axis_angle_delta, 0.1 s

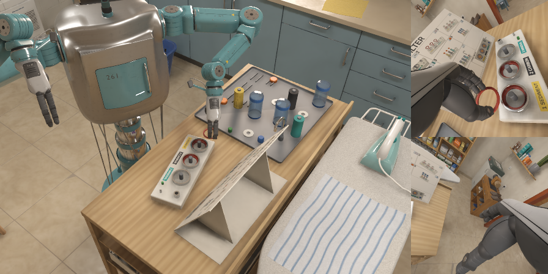R 442 -273 443, 0 0 -100, 100 0 0, 96, tips 15 -12 123, 21 106 124, 4 106 125. L 416 233 115, 0 -4 -100, -95 31 -2, 39, tips 16 -21 125, 24 -73 125, 6 -76 125. Base. Camera 1342 -221 1142, -63 29 -72, 43 90 0

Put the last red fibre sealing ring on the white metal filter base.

right position: 0.0 0.0 0.0; rotation: 0.95 0.30 -0.04 0.1
left position: 2.9 -4.9 -1.1; rotation: 0.68 -0.18 -0.71 0.7; gripper: 2.4; thumb: 0.1 -1.2 -0.2; index: -0.1 0.5 -0.1; middle: 0.0 0.7 -0.2
base: 0.0 0.0 0.0
